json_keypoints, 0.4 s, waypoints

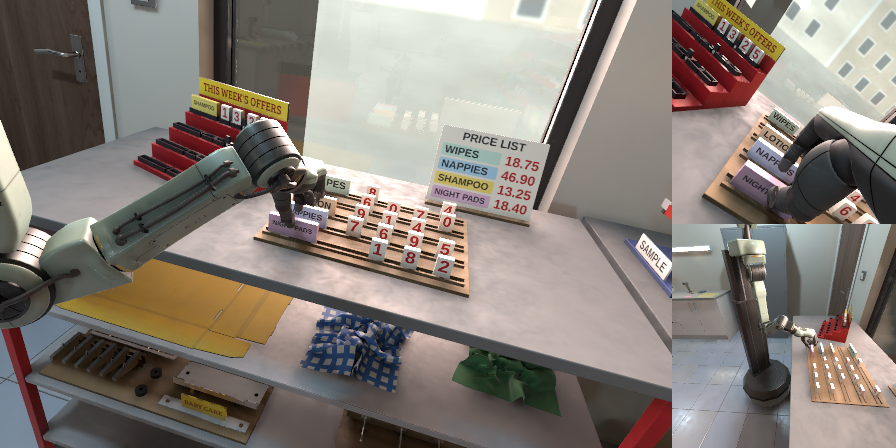R 542 58 918, 26 22 -94, 72 60 34, 11, tips 19 35 149, 20 78 150, 8 52 90, -13 48 80. Base. Camera 173 -541 1269, 55 70 -46, 82 -56 14
{"arm": {"points": [510.2, 32.2, 1031.3, 530.2, 49.0, 913.2, 552.8, 67.7, 923.8], "thumb": [19.3, 34.7, 148.8], "index": [20.4, 77.9, 150.1], "middle": [7.5, 52.1, 89.7], "ring": [-13.3, 48.4, 79.6]}, "base": [0.0, 0.0, 0.000]}

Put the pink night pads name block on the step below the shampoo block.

{"arm": {"points": [510.4, 32.4, 1012.7, 533.8, 51.7, 896.0, 549.9, 64.9, 903.6], "thumb": [19.3, 40.7, 148.8], "index": [21.1, 71.9, 150.1], "middle": [7.4, 52.2, 90.0], "ring": [-13.3, 48.4, 79.2]}}
